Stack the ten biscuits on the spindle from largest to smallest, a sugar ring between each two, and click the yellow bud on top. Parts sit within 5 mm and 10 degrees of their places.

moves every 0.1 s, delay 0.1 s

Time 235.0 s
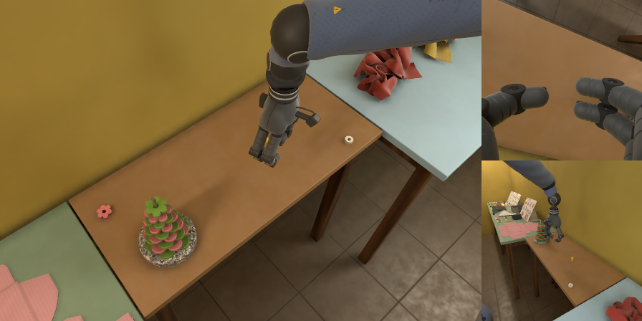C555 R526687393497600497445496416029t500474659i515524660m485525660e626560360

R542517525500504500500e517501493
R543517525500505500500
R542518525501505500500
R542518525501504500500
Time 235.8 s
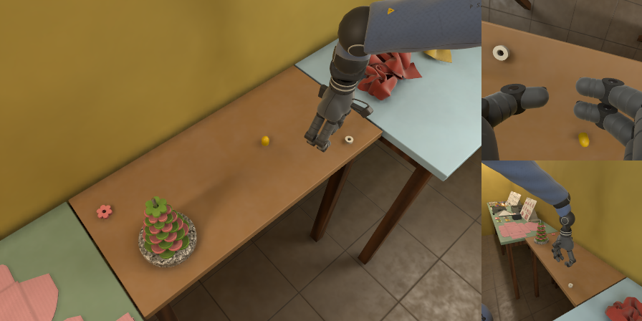C555 R562704416497600496435495424029t500474659i515524660m485525660e639563355

R540520524501503500500
R536523522501502500500
R530525518
R519523511
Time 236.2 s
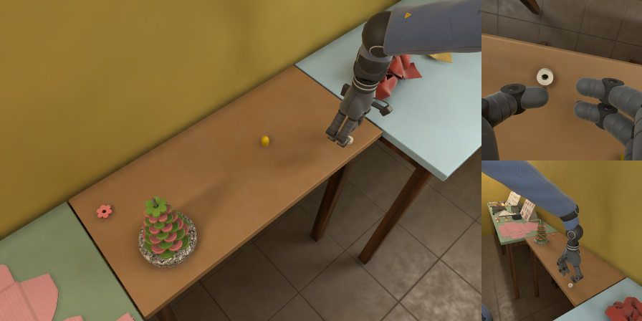C555 R578714426497600496433495426029t500474659i515524660m485525660e642567356

R508518505
R502509500
hold
hold
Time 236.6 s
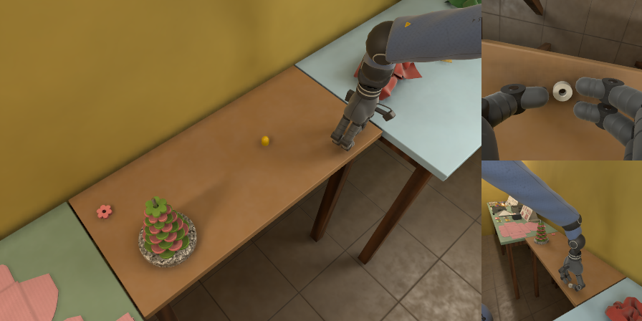C555 R580720427497600497433495426029t500474659i515524660m485525660e642569358

R500499499500501500500
hold
R500499499500500500500
R500499499t500504500i500496500m500496500
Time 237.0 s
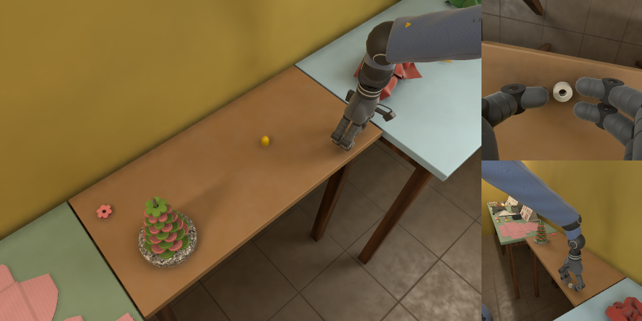C555 R580720427497600497432495427029t500474659i515524660m485525660e642569358

R499504499t500505500i500495500m500495500
R499509500t500505500i500495500m500495500
R500507500t500503500i500495500m500495500
Rt500503500i500495500m500495500
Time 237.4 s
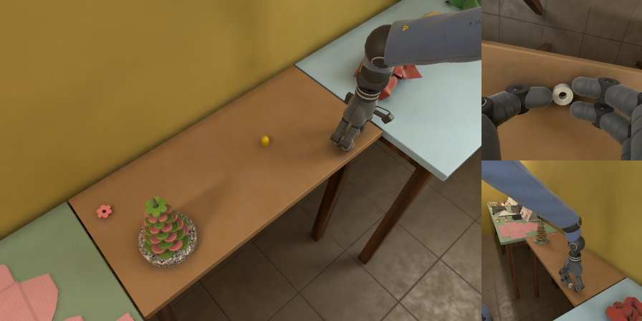C555 R580723427497600497432495427018t500479658i515519660m485520660e641571359

Ri500495500m500495500
Rt500503501i500495500m500495500
Rt500499500i500499500m500499500
Rt500501498i500498498m500498498
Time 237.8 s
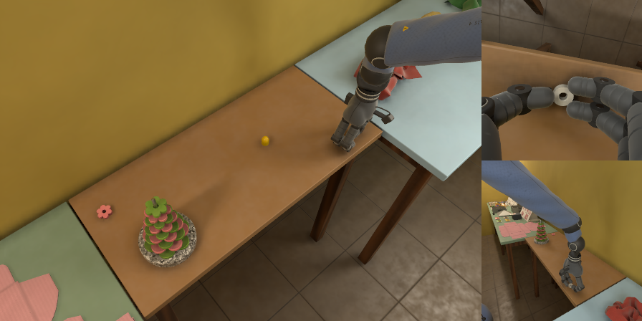C555 R580722427497600497432496427013t500480659i515515661m485517661e641571359

Rt500504497i500497497m500496497
R499499499t500506497i500495497m500495497
Ri500496498
R499496499t500506498i500495499m500494498
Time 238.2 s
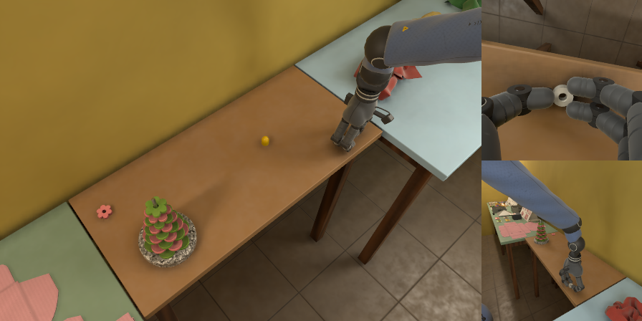C555 R580723427497600497432495427013t500481657i515515659m485516660e641571359

R498489497
R494480495i500495498
R484472488m500493497
R472470481
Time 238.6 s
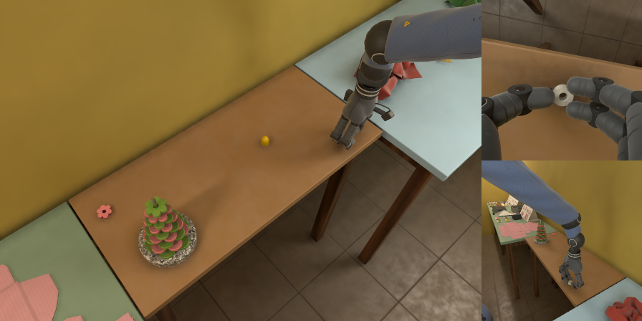C555 R576715425497600497432495427012t500481658i515515660m485516661e642567356

R465472477
R461476475
R459478474
R459478473
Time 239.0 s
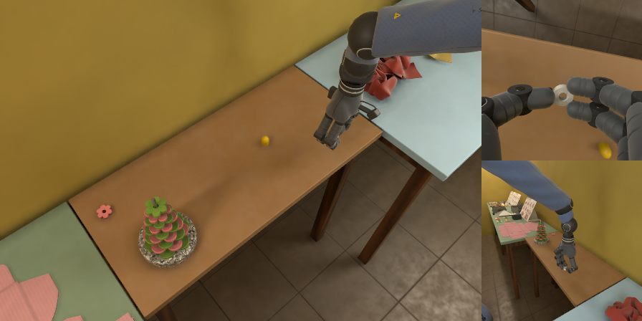C555 R560705415497600497432496427012t500481658i515515660m485516661e639563356

R459478473
R460478473
R459478473
R459478473
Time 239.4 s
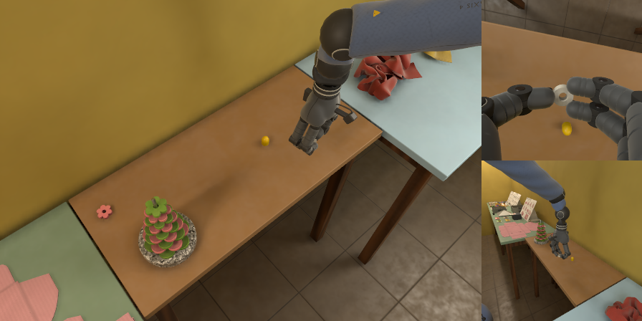C555 R542695403497600497432496427012t500481658i515515660m485516661e634562357

R459478473
R460478473
R459478473
R460478473
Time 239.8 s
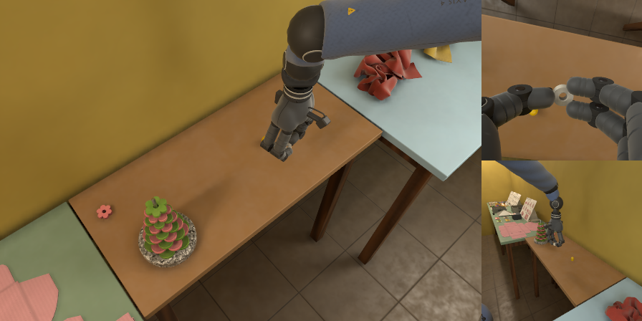C555 R524686392497600497432496427012t500481658i515514660m485516661e626562361

R460478473
R460478473
R460478473
R460477472
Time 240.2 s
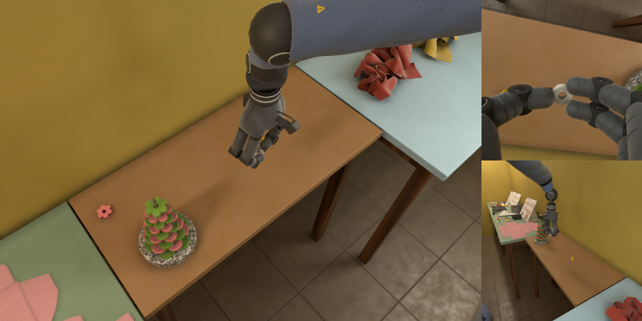C555 R507677381497600497432496427012t500481658i515514660m485516661e614562365

R460478473
R460478473m500493495
R460478472
R460478473
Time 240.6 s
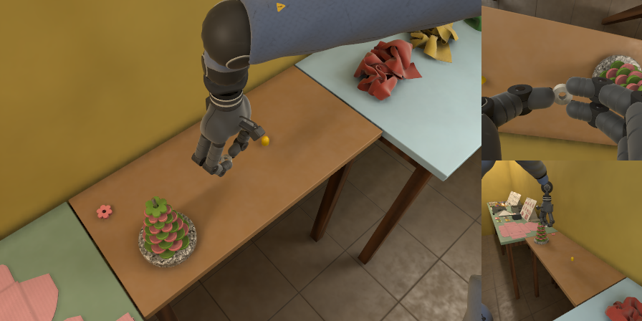C555 R489668369497600497432496427012t500481658i515514660m485516660e599558366

R461478473
R461477473
R460478473500500501500e462481488
R460480472
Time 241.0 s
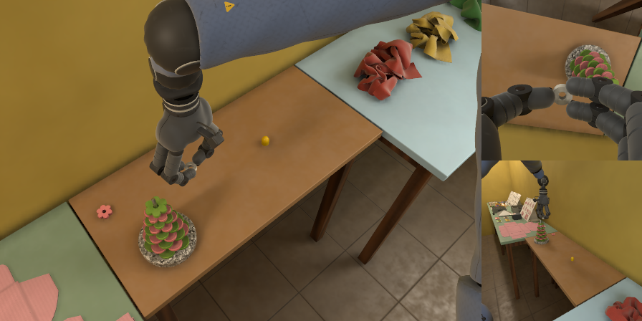C555 R471659358498600497432496427012t500481658i515514660m485516660e582550362

R461485473
R466493477
R479504486
R493512494
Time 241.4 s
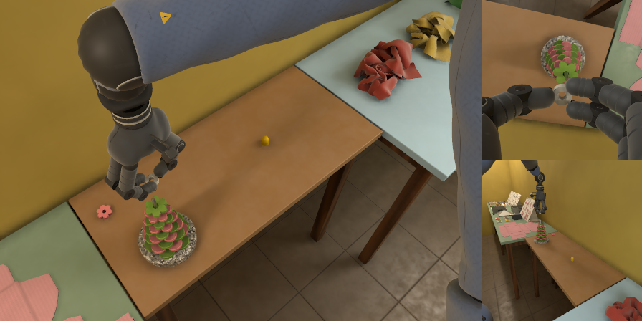C555 R457657349498600497432497427012t500481658i515514660m485516660e568545357

R501509499
R502502499i500497499
hold
hold
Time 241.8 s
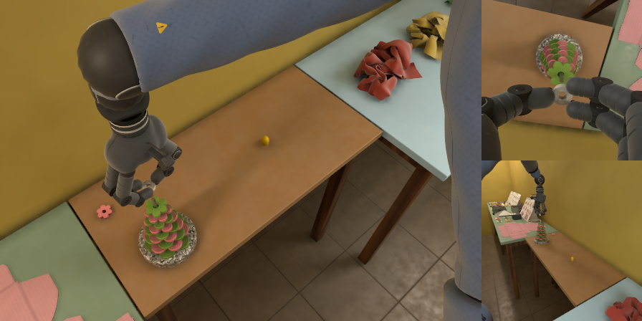C555 R457659349497600497432495427012t500481658i515514660m485516660e567546359

R500506499
R500514499
R500518499501500499500
R500516499
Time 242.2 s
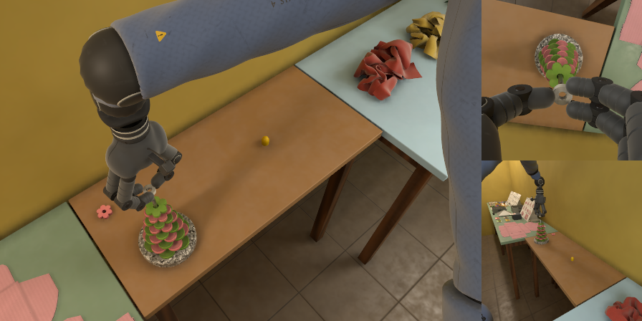C555 R456665349498600497432496427012t500481658i515514660m485516660e565548360

R501512498
R502508498
R502506498
R501506499
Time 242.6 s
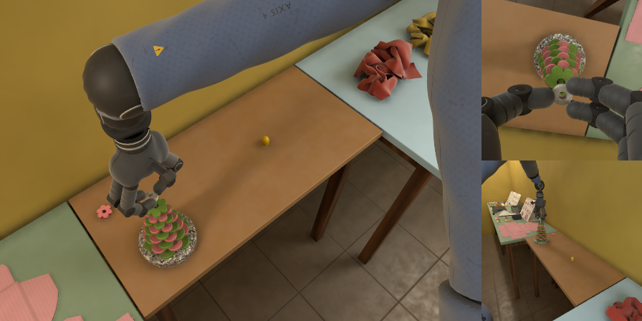C555 R456670348498600497432497427012t500481658i515514660m485516660e564550361

R501507499
R501507499
R501508499
R501509499
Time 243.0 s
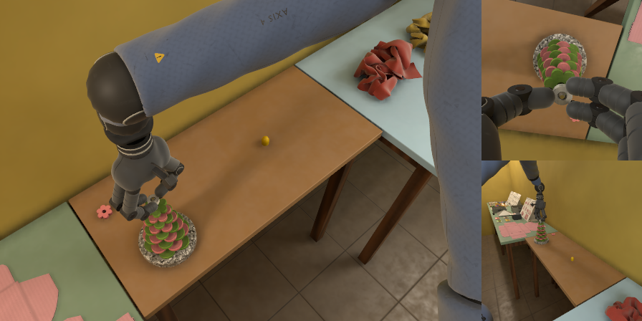C555 R456674349498600497432497427012t500481658i515514660m485516660e563552362

R501509498
R500507499
R500504499
hold
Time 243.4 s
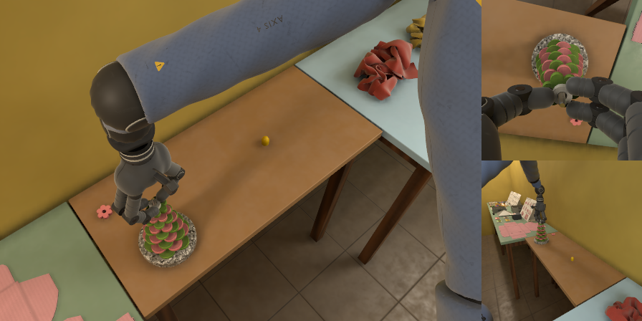C555 R456677349498600498432497427012t500481658i515514660m485516660e562554364

hold
Rt500505498i500498499m500494497
R501500499t500502499i500499500m500498499
Rt500499500i500501500m500501500
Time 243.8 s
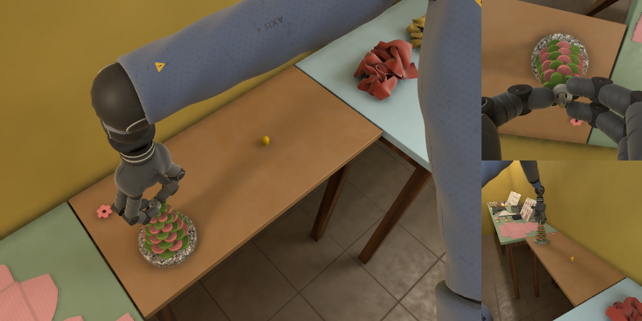C555 R456677349498600498432497427012t500481658i515514660m485516660e562554364

Rt500497500i500502500m500502500
R501499499t500496500i500504500m500504500
R501496499t500495500i500505500m500505500
R501487498t500488501i500514500m500512500
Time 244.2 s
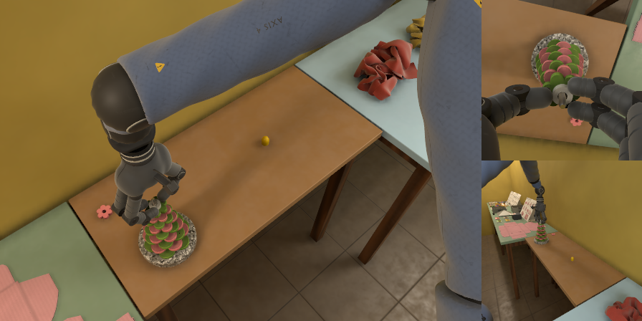C555 R456677349498600497432497427019t500477658i515517660m485520660e562554364

R501476498t500488500i500516500m500513500
R500463499m500511500
R498456500t500496500
R487466504501501499500t500499501
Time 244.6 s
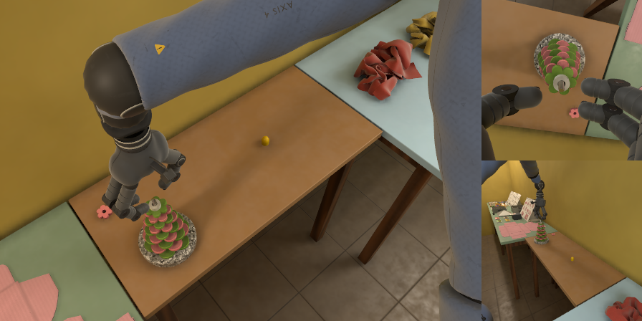C555 R456664349497600497432496427044t500466658i515532660m485532660e565548360

R475484510500503499500
R468510513500506499500
R467530514500508500500
R470540513501509500500
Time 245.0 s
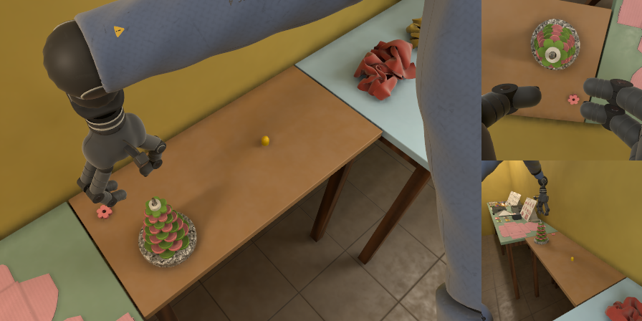C555 R443666354499600497426497432045t500466659i515533660m485533660e552548357

R472542512501509501500
R473542510501508501500
R474542510501508501500
R472543511501509502500
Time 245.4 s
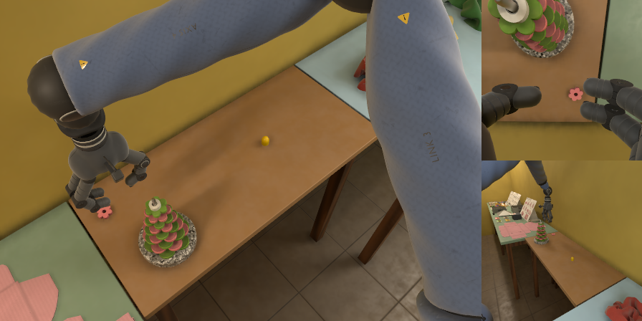C555 R431685360500600498418499442045t500466659i515533660m485533660e535557358

R472543512501509502500
R473543512501508501500
R475544510501508501500
R478544508500507502500
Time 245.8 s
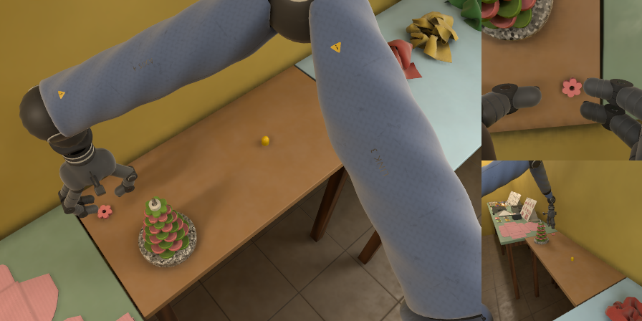C555 R419704365500600499412500453045t500466659i515533660m485533660e520568359

R483541507500504502500
R490532504501502502500
R495521501
R499509499
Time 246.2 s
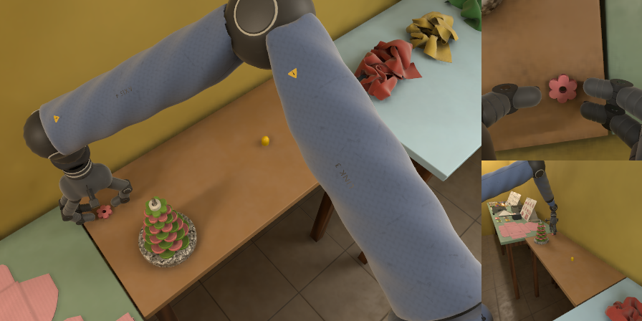C555 R413719368499600499410499457045t500466659i515533660m485533660e512577359

hold
hold
R501503499500499500500t500502500i500496500m500496500
R501507500t500510500i500488500m500488500
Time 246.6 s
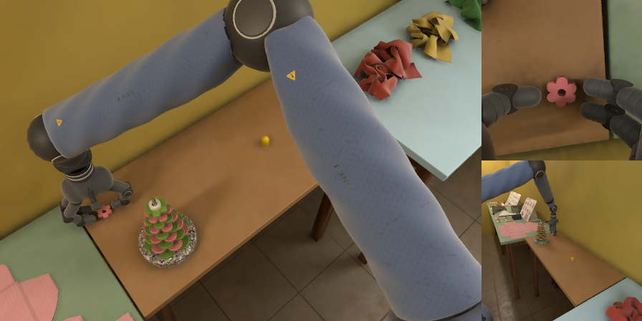C555 R413720368499600499410498457044t500466659i515532660m485532660e512578360

R501506500t500512500m500488500
Rt500512500i500488500m500488500
Rt500497500i500500499m500500499
Rt500499498i500498498m500498498
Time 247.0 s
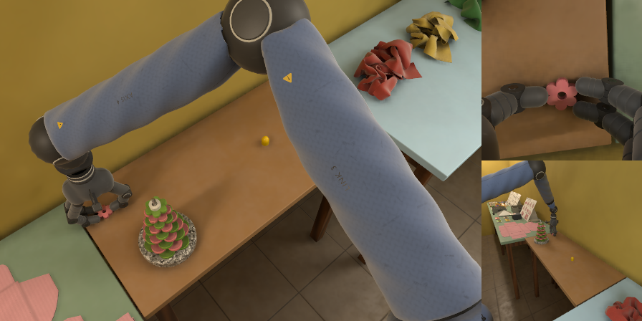C555 R413722368499600499410499456029t500473660i515524661m485524661e511579360

Rt500502496i500496497m500496497
Rt500506497i500495498m500495498
hold
Rt500507497i500494498m500494498
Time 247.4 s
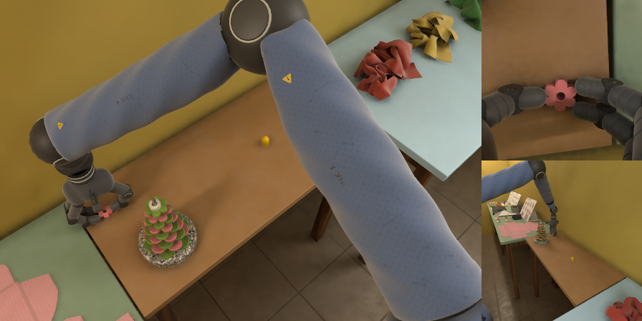C555 R413722368499600499410499456029t500472658i515524660m485523660e511579360

R501498499t500507498
R501496499
R502488498
R504479497
R509467495500499500500
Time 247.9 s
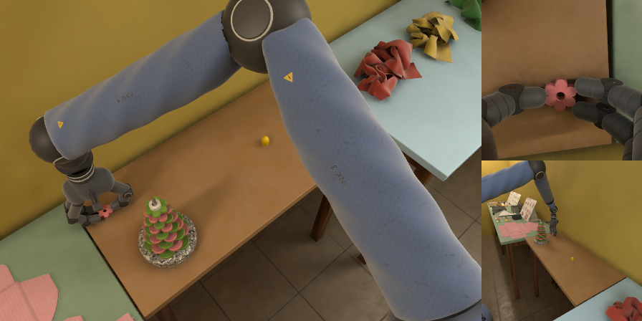C555 R414719368499600499410498456029t500472658i515523660m485523660e513577360

R515458493500498500500
R520454491500496500500
R523454490500495500500
R525454489500495499500
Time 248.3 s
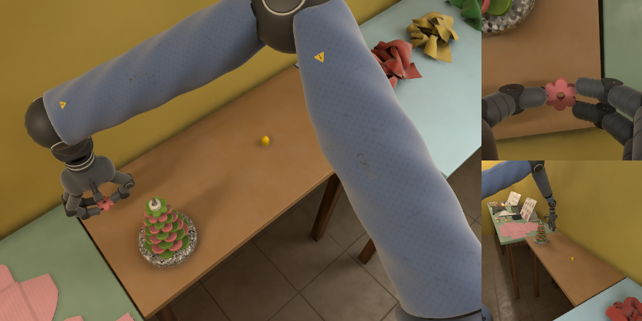C555 R420702365498600499412498452029t500472658i515523660m485523660e526566360

R525454488500495499500
R525454487500495499500
R526455488500494499500
R527456488500494499500e526477493
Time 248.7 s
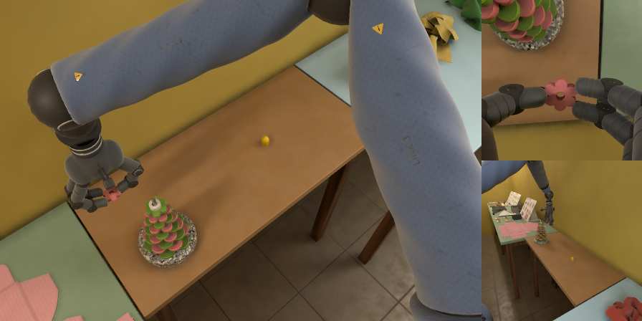C555 R431684360497600499416497446029t500472658i515523660m485523660e540556360

R529457487500495498500e527479493
R533462484500495498500e530483496
R537468482499495499500e533488499
R539480483499496499500e533494503
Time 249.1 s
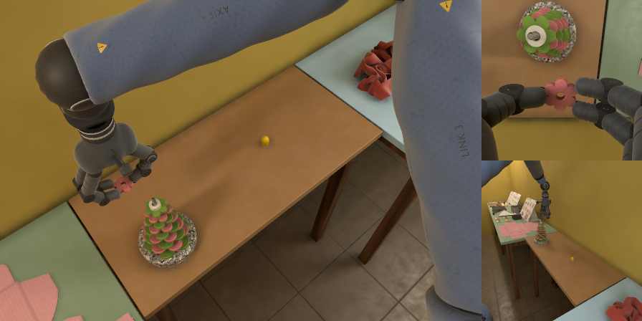C555 R444667354497600499421497439029t500472658i515523660m485523660e556548358

R537492484500497499500e528501506
R524505488
R511512494
R503509498
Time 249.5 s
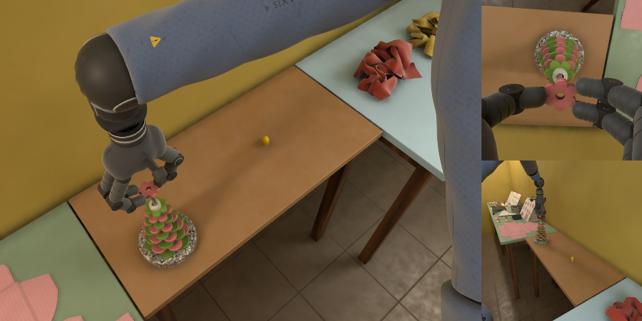C555 R456666348497600499423497436029t500472658i515523660m485523660e564549361

R501503499
R501498498500500499500
hold
hold
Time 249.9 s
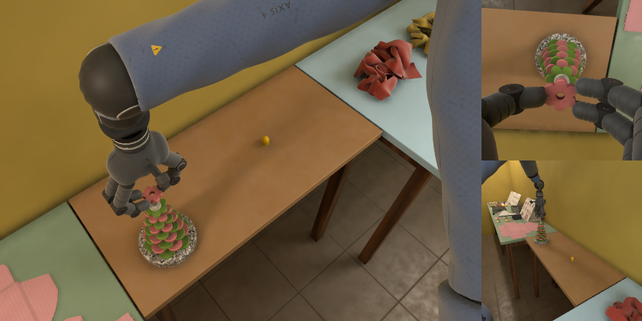C555 R456667348499600499423498436029t500472658i515523660m485523660e563549360

R501502499
R500506499
R500507499
R501505499499500500500
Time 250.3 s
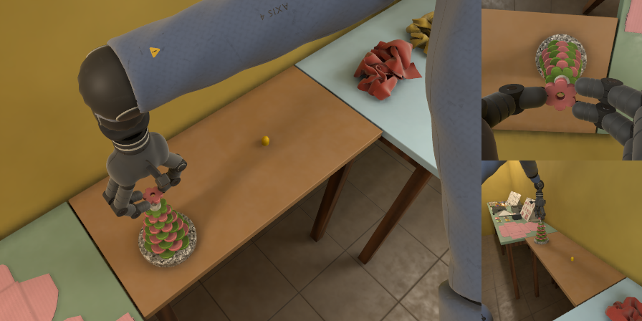C555 R456670348499600499423499436029t500472658i515523660m485523660e562550361

R501504498
R501505499
R501505499
R501506498
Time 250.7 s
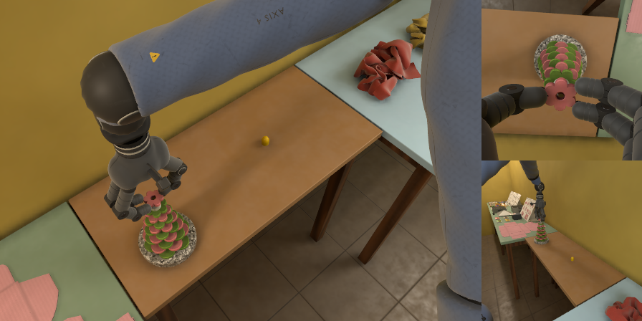C555 R456672348499600498423498436029t500472658i515523660m485523660e562552362

R501506498
R501505499
R501503499
hold
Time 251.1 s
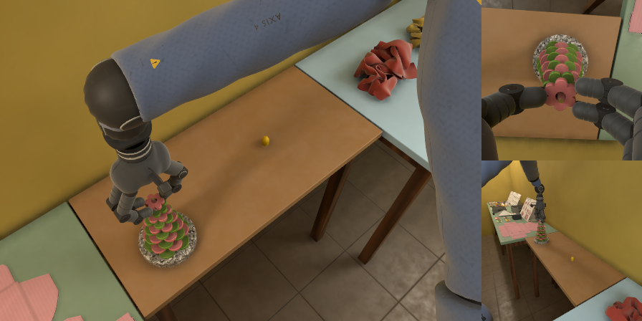C555 R456675348499600498423498436029t500472658i515523660m485523660e561553363

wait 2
Rt500504498i500497499m500497499
R501499499t500500499i500499500m500499500
Rt500498500i500502500m500502500
Rt500497500i500503500m500503500
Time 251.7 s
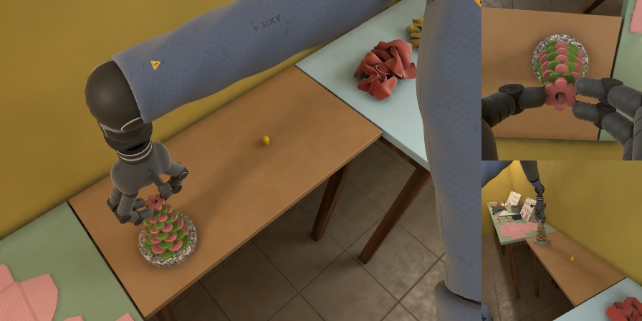C555 R456676348499600498423498436030t500471658i515524660m485524660e561553363

Rt500496500i500504500m500505500
R501496499t500494500i500508500m500508500
R501487499t500496500
R501476499i500505500
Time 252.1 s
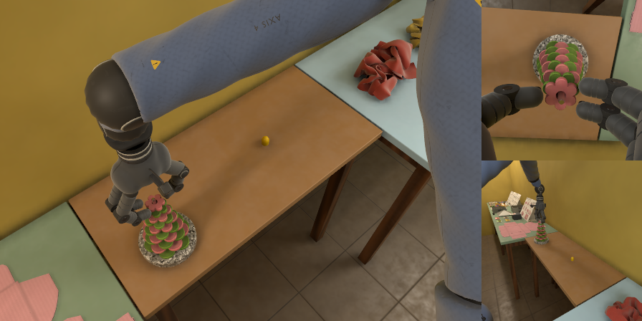C555 R456674349499600498423498436042t500466658i515531660m485531660e562553363

R501463499
R503456501
R513468513
R523487527
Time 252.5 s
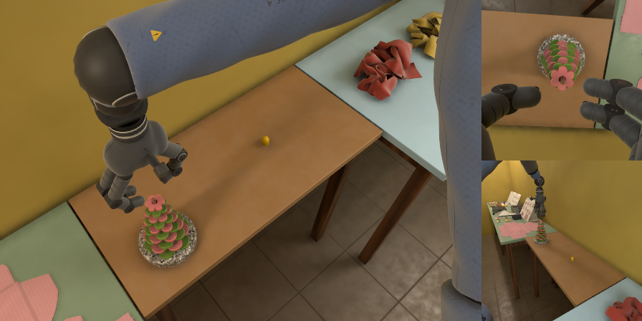C555 R459659351499600498423498436045t500465658i515533660m485533660e568547359

R529506536500499500500
R530518537500498500500
R531523536500498500500
R531524535501498500500
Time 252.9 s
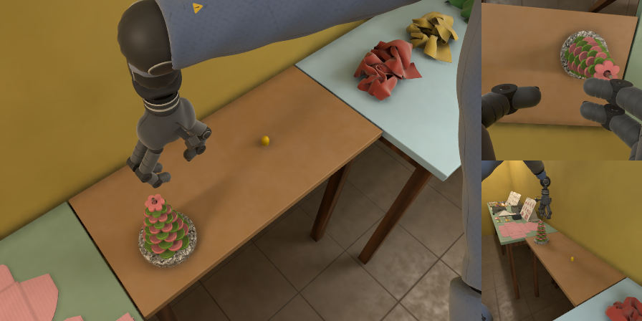C555 R471665367498600497424496435045t500465658i515533660m485533660e581555366

R531524535501498500500
R531525535501498500500
R530525535501498500500e520517509
R531525536501498500500
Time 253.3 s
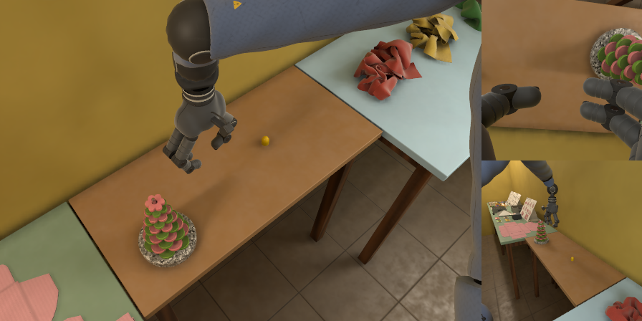C555 R484677382497600496427496432045t500465658i515533660m485533660e593563371

R530524536501498500500
R530525535501498500500
R531525536501498500500
R531524535501498500500
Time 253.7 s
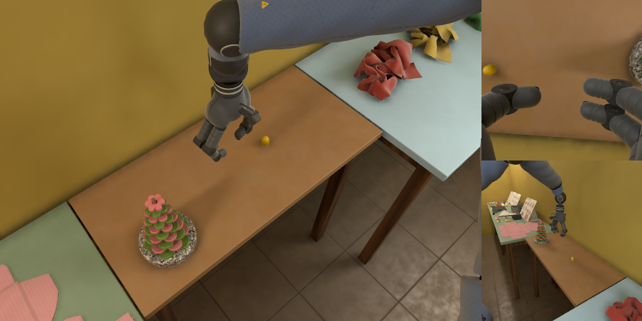C555 R497688398497600496429495430045t500465658i515533660m485533660e602569373

R531523535501498500500
R530524535501498500500
R530525536501498500500
R529526534500498500500
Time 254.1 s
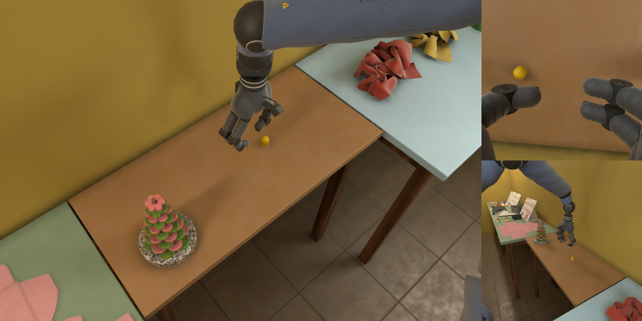C555 R509700414497600496431495428045t500465658i515533660m485533660e607573374

R526528530e501511505
R522530525501499500500
R514526516
R507519506
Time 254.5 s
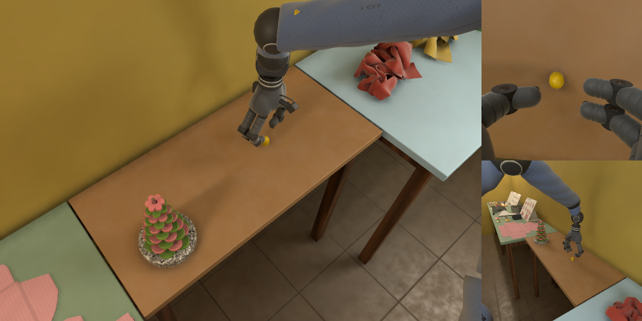C555 R518712425497600495433494426045t500465658i515533660m485533660e607577376

R503509501
hold
hold
hold
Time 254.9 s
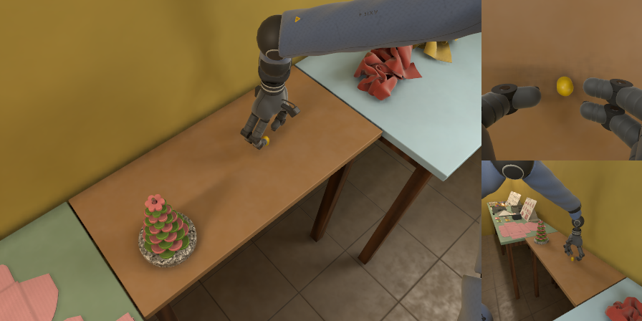C555 R519715426497600496432495426045t500465658i515533660m485533660e607579376

hold
R500506497t500503500i500495500m500495500
R499513496
R499514497i500495500m500495500
R501511498t500506500i500495500m500495500
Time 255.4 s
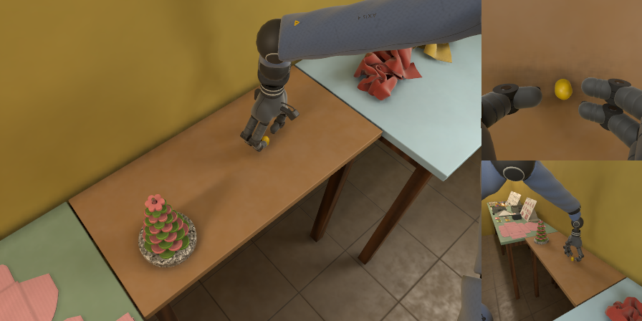C555 R518719425497600496433495426039t500468658i515529660m485529660e606581378

R501506498t500505500i500495500m500495500
R501501499i500495500m500495500
R501498499t500503500i500495500m500495500
Rt500503500i500495500m500495500
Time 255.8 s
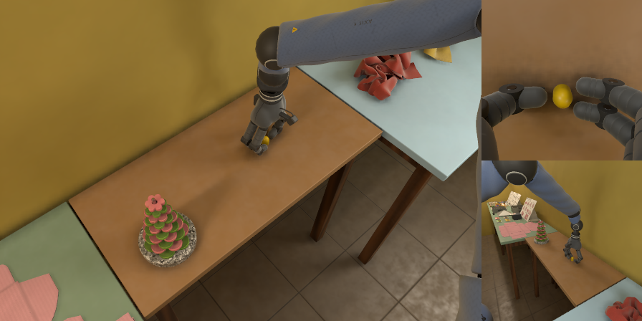C555 R518722425497600496432495426028t500473658i515523660m485523660e606582378

Rt500503500i500495500m500495500
Rt500504500i500495500m500495500
Rt500504500i500495500m500495500
R500496499t500504500i500495500m500495500
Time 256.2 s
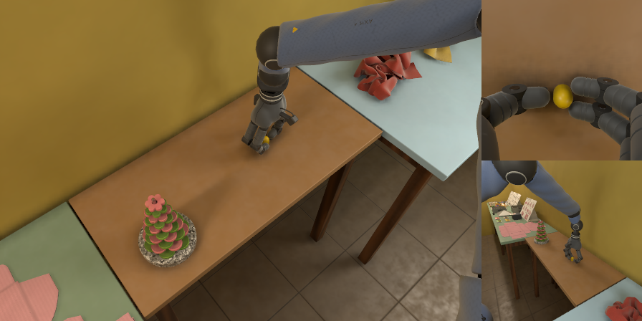C555 R519722425497600496432495426019t500476659i515518660m485518660e606582378

R499488497t500504500i500495500m500495500
R496478493t500504500i500495500m500495500
R490469485t500500499i500499500m500499500
R482463476t500504497i500497498m500497498
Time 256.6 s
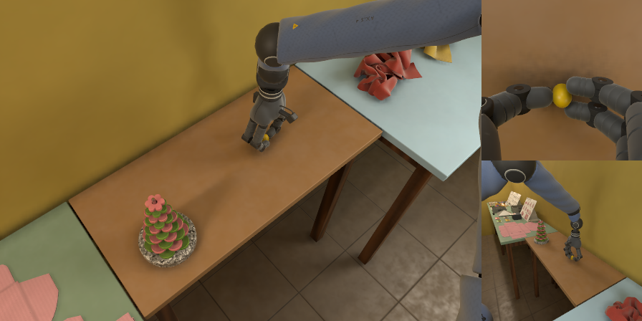C555 R517716423497600496432495427012t500479659i515513661m485514661e607579376

R477464469t500509495i500494496m500493496
R473467465t500512493i500492495m500491494
R472469464t500511495
R472469464t500511495i500490496m500489495
